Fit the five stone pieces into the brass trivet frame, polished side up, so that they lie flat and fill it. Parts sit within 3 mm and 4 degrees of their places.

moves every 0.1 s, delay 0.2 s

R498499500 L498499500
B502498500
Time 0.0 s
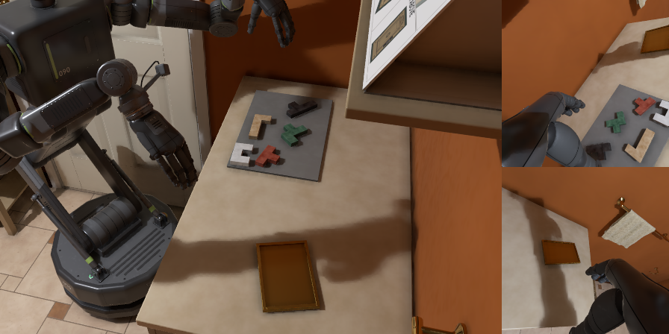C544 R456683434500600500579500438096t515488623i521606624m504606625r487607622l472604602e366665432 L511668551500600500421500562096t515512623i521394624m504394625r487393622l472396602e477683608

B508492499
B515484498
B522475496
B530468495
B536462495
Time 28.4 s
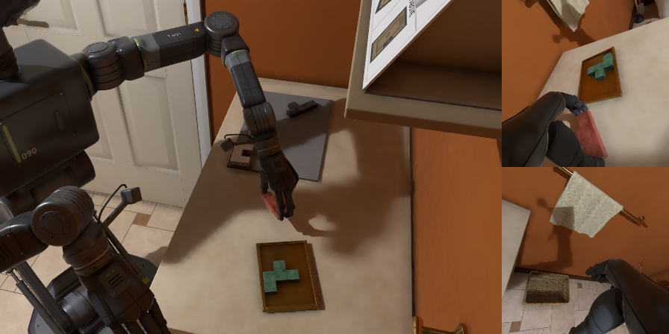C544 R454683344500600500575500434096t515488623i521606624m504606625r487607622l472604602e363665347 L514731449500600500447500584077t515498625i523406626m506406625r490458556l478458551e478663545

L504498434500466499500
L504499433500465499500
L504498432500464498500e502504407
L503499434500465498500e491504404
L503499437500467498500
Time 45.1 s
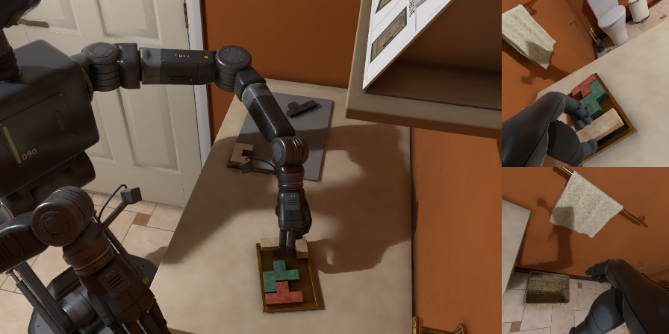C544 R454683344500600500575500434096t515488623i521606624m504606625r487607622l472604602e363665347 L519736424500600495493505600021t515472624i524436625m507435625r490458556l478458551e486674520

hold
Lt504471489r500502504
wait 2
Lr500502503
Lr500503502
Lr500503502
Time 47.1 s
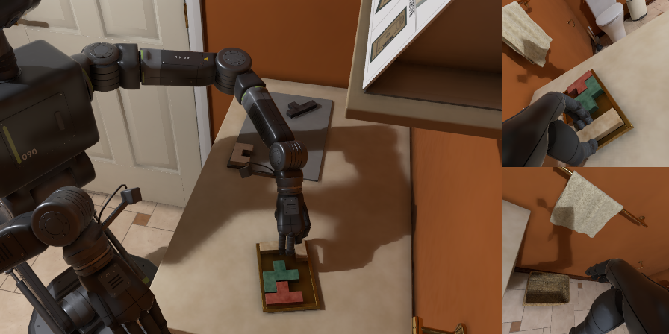C544 R454683344500600500575500434096t515488623i521606624m504606625r487607622l472604602e363665347 L519740425501600496494504600021t516472624i524436625m507436625r490463562l478458551e486675519

hold
hold
Lt502485496i499508498m500507498r500501501
Lt500501500i500501500m500501500r500500501
Li500499500m500499500r500499500
Lt500501500i500498500m500499500r500499499
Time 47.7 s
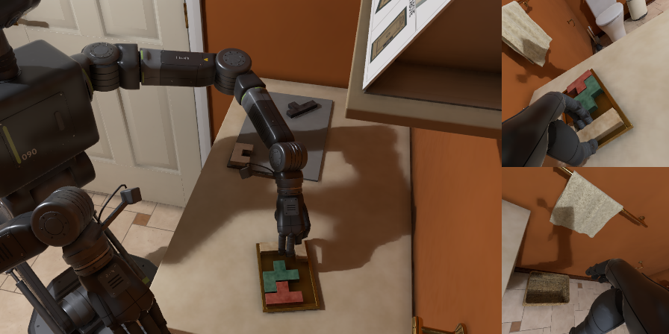C544 R454683344500600500575500434096t515488623i521606624m504606625r487607622l472604602e363665347 L519740425501600496493504600022t516472624i524435625m507435625r490464563l478458551e486676519

Lt500501500i500498500m500498500
Lt500502500i500497500m500497500
Lt500507500i500493500m500493500r500499501l501502502
Lt499506500m499494500l500501502
Lt499504500l500501504
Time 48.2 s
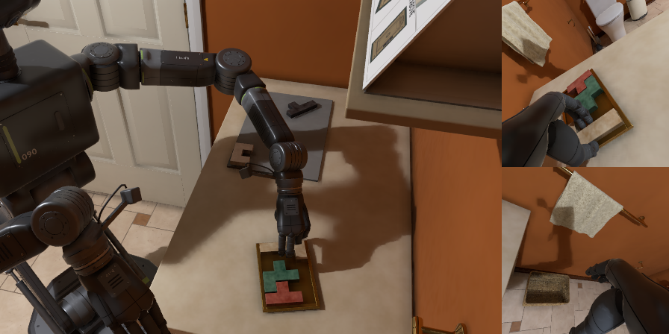C544 R454683344500600500575500434096t515488623i521606624m504606625r487607622l472604602e363665347 L519740425501600496494504600029t516476625i524432626m507432626r490463562l478458551e486676519

Lr500499501l500501503
Ll501503504
Lr500499501l501502503
Lr500499501l501501503
hold
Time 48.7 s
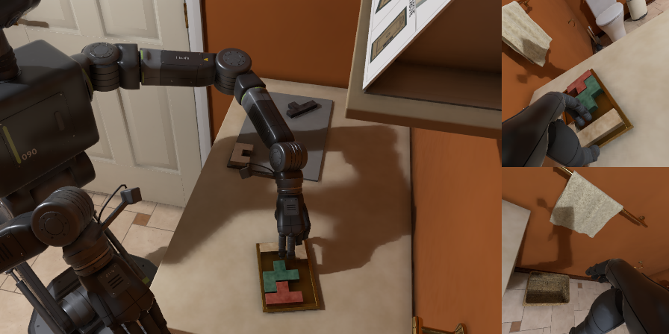C544 R454683344500600500575500434096t515488623i521606624m504606625r487607622l472604602e363665347 L519740425501600496493504600039t515481625i524426626m506427626r491461564l479461556e486676519

Lr500499501
Ll500500501
Lr499499501
L498497500
L498492500
L499485500
L499481500e501489501
L499482501
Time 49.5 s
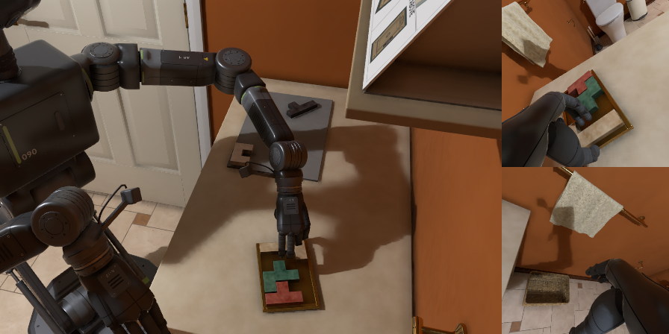C544 R454683344500600500575500434096t515488623i521606624m504606625r487607622l472604602e363665347 L519738425501600496493504600040t515481625i524426626m506427626r490460566l479461559e486675519

L499487501
L499493500
hold
hold
hold
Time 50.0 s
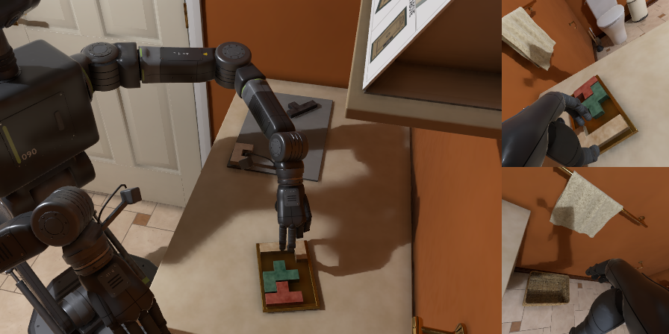C544 R454683344500600500575500434096t515488623i521606624m504606625r487607622l472604602e363665347 L519732425501600496493504600040t515481625i524426626m506427626r490460566l479461559e486672520

L499499509500499500500t500502500i500498500m500497500
L501499519500498500500t500507500i500492500m500492500
L503498535500496500500t500513500i500487500m500487500
L505497549500495500500i500489500m500489500
L506497561500494500500
L507498567500493500500
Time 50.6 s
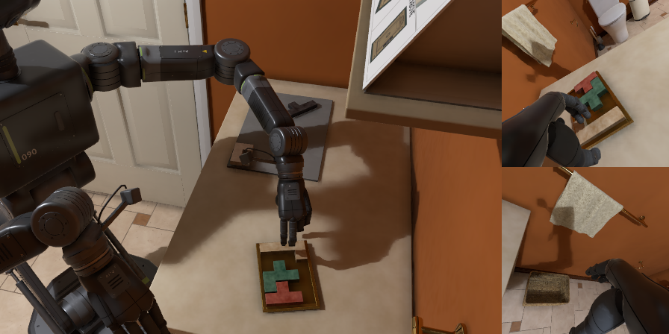C544 R454683344500600500575501434096t515488623i521606624m504606625r487607622l472604602e363665347 L520732432501600496491504599053t515487625i524419626m506419626r490460566l479461559e485671526

L507498568500493500500
L508498569501493501500
L508497569501493501500
L507497569500493501500
L507498569500493500500
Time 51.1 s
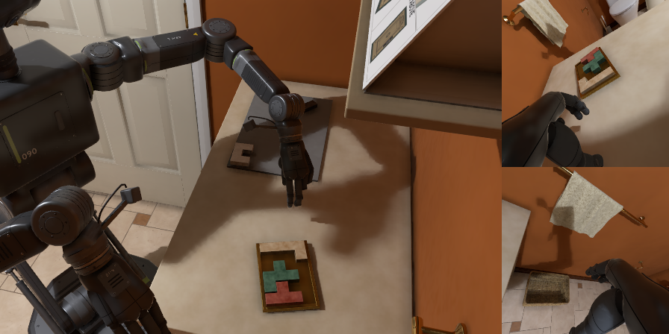C544 R454683344500600500575500434096t515488623i521606624m504606625r487607622l472604602e363665347 L525732465502600496479504598066t515494625i524413626m506413626r490460566l479461559e475669551

L507498569501493500500
L507498568501493500500
L508497569500493501500
L508498570500493501500
L507498570501493500500e483497514
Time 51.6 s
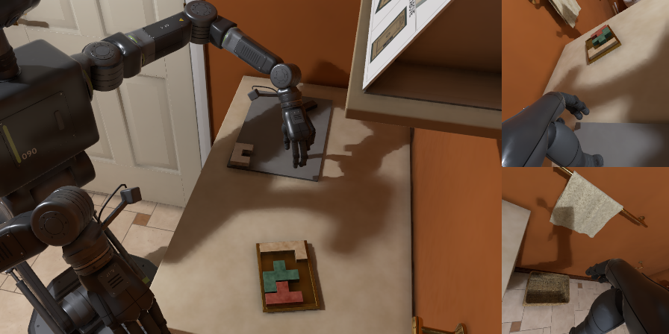C544 R454683344500600500575500434096t515488623i521606624m504606625r487607622l472604602e363665347 L530731504502600497465504594067t515494625i524413626m506412626r490460566l479461559e459663569

L507497568501493500500e486500511
L508497568500493500500e490501507
L508497569500493500500e495501504
L507499568501493500500
L507500562501493500500
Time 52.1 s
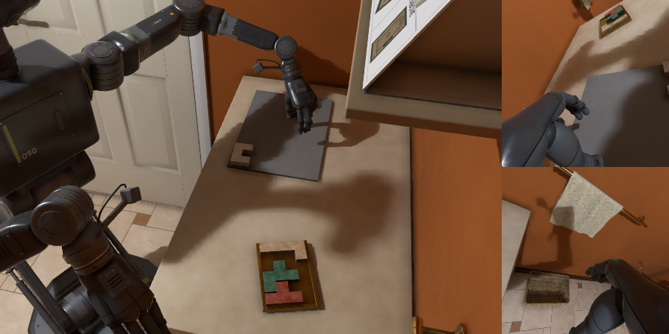C544 R454682344500600500575500434096t515488623i521606624m504606625r487607622l472604602e363665347 L535730540502600497454504589067t515494625i524413626m506412626r490460566l479461559e452663574

L506502552501494500500
L504504537501496500500
L502505522
L500504509500499500500
hold
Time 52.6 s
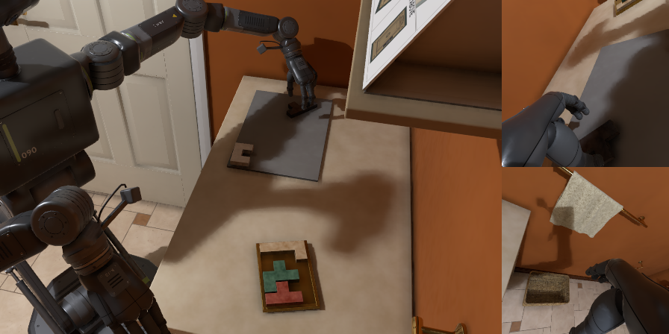C544 R454683344500600500575500434096t515488623i521606624m504606625r487607622l472604602e363665347 L538732566502600497446503584067t515494625i524413626m506412626r490460566l479461559e455664572

hold
L499498499501500500500
hold
hold
hold
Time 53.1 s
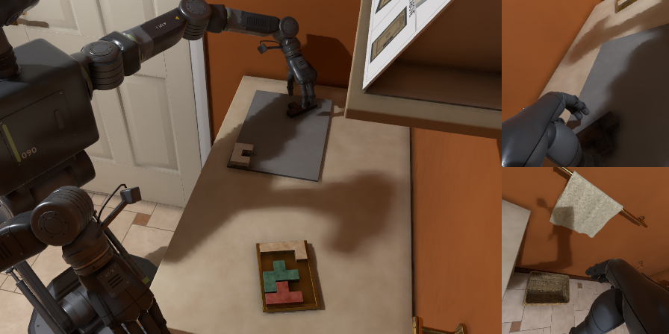C544 R454683344500600500575500434096t515488623i521606624m504606625r487607622l472604602e363665347 L539733568502600498445503584067t515494625i524413626m506412626r490460566l479461559e456664571

hold
hold
L499499499
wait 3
L498505499
L498513499
L499516499
L500514499
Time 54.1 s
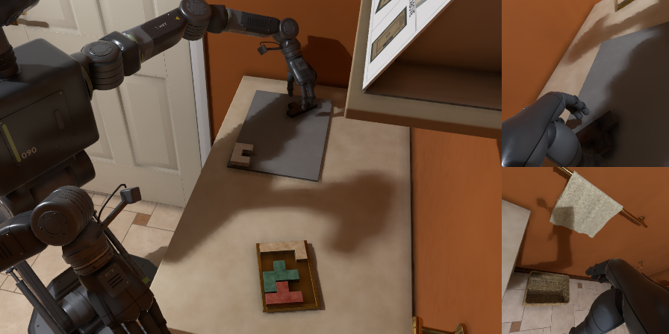C544 R454682344500600500575500434096t515488623i521606624m504606625r487607622l472604602e363665347 L538735568502600498445503584067t515494625i524413626m506412626r490460566l479461559e457664571

L499508499
hold
hold
hold
hold
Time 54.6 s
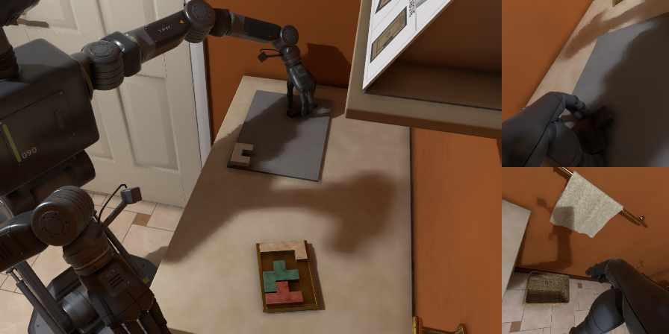C544 R454683344500600500575500434096t515488623i521606624m504606625r487607622l472604602e363665347 L539740568502600498445503583067t515494625i524413626m506412626r490460566l479461559e459666569

Lt500495500i500504500m500505500
hold
Li500504500m500505500
Lt500496500i500504500m500505500
Lt500496500i500505500m500506500
Lt500496500i500505500m500506500
Lt500501500i500505500m500501500
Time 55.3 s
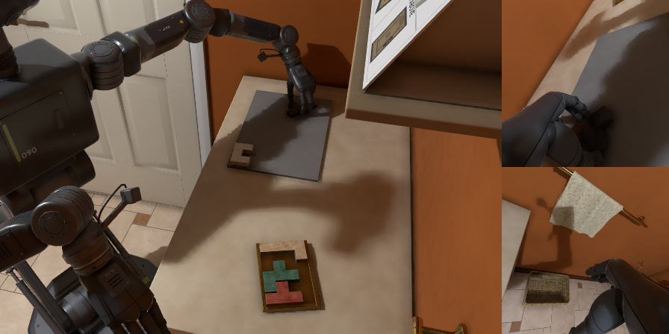C544 R454683344500600500575500434096t515488623i521606624m504606625r487607622l472604602e363665347 L539740568502600498445503583055t515488625i524418626m506419626r490460566l479461559e459666569

Lt500495500i499503500m500503499
Lt501482498i499507499m500508498r500500498l500499498
Lt502470494i499512498m500514496r500500497l501500497
Lt502469493i499514498m499515496l501500497
Lt502468492i499516497m499517495r500500497l501499497
Lr500500497l501500497
Ll500500498
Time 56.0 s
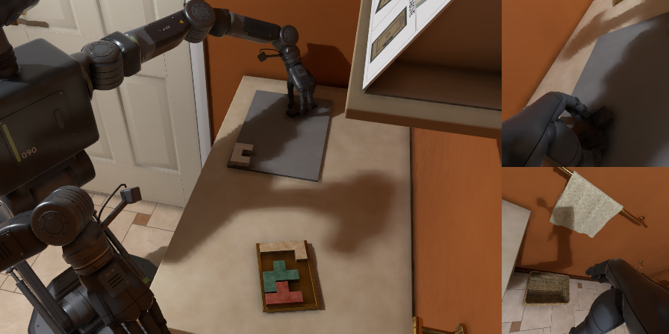C544 R454683344500600500575500434096t515488623i521606624m504606625r487607622l472604602e363665347 L539740568502600498445503584049t515486624i524422626m506422626r490460563l479461556e459666569

L499497499r500499497l500500498
L499494499
L498488497
L498478494500499500500r500499498l500499498
L497476481500496500500
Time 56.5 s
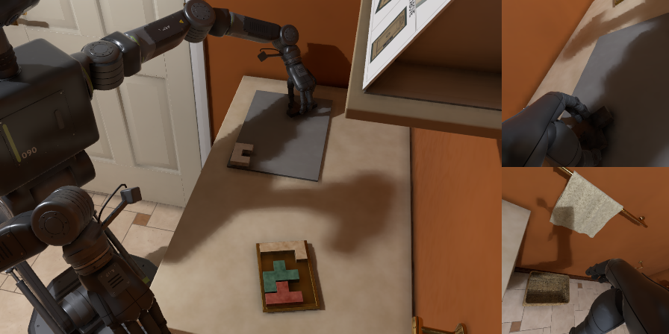C544 R454683344500600500575500434096t515488623i521606624m504606625r487607622l472604602e363665347 L539739568502600498445503584049t515486624i524422626m506422625r490459559l479460553e458665570

L496481461500493500500
L496489443500490500500r500499499l500499499
L496494434500488500500
L495496430499488500500
L495497429499488500500
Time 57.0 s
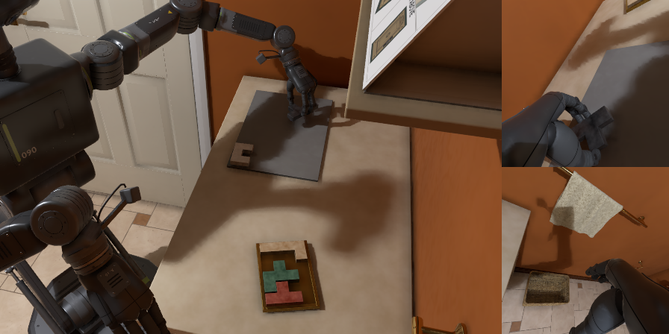C544 R453682344500600500575500434096t515488623i521606624m504606625r487607622l472604602e363665347 L537732551502600498436502577049t515486624i524422626m506422625r490458557l478459551e450662576

L495498429499487500500
L495499430500487500500
L495498430500487500500
L495498430499487500500
L496498430499487499500
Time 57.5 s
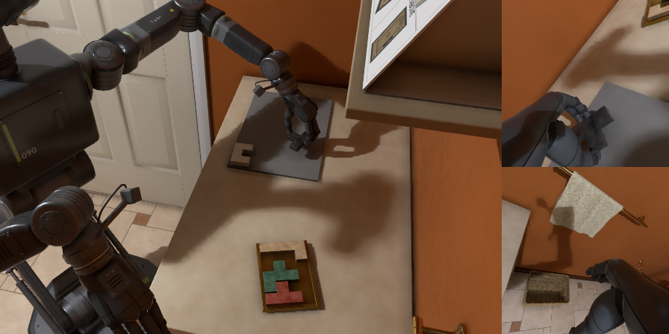C544 R454683344500600500575500434096t515488623i521606624m504606625r487607622l472604602e363665347 L535731511501600499420502560049t515486624i524422626m506422625r490458557l478459551e456660572

L495498431500487499500
L496497431500487499500
L495497430500487500500e536522455
L495497430500487500500
L495497430500487499500
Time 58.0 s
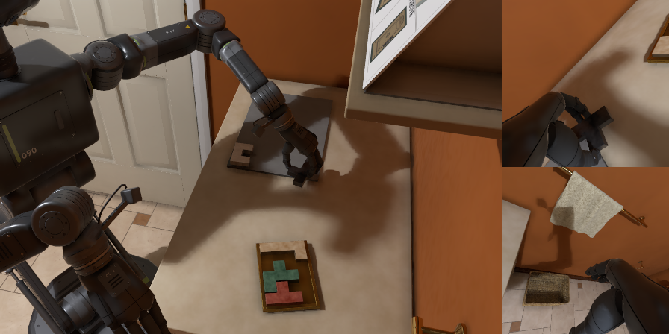C544 R454683344500600500575500434096t515488623i521606624m504606625r487607622l472604602e363665347 L533731479502600499409502542049t515486624i524422626m506422625r490458557l478459551e468668560

L495498430500487499500
L495498431500487500500
L495498431500488500500
L494498431500488499500e512509425
L494498431500488499500e505505422
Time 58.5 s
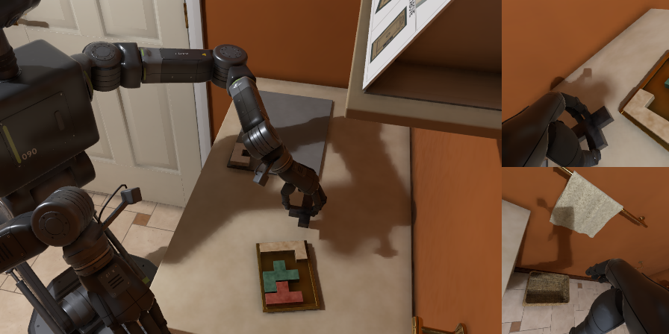C544 R454683344500600500575500434096t515488623i521606624m504606625r487607622l472604602e363665347 L530731443502600499402502521049t515486624i524422626m506422625r490458557l478459551e483679530

L494497430500487499500e498503418
L494499433500488499500e490502420
L495502441500490499500e484501427
L496504455500492499500e482500442
L497510473500495499500
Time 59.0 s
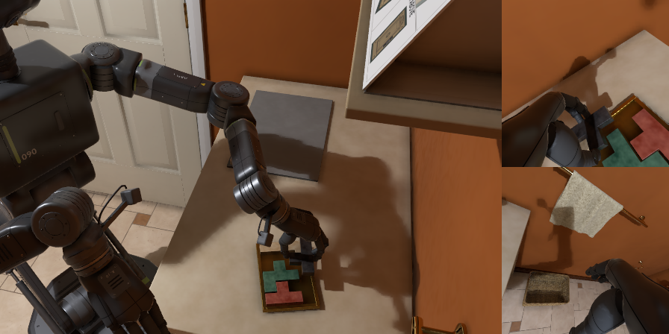C544 R454683343500600500575501434096t515488623i521606624m504606625r487607622l472604602e363665347 L528732409502600500400502499049t515486624i524422626m506422625r490458557l478459551e484682490

L499509490499498499500
L500505499
L500501501
L500499501500500500500
hold
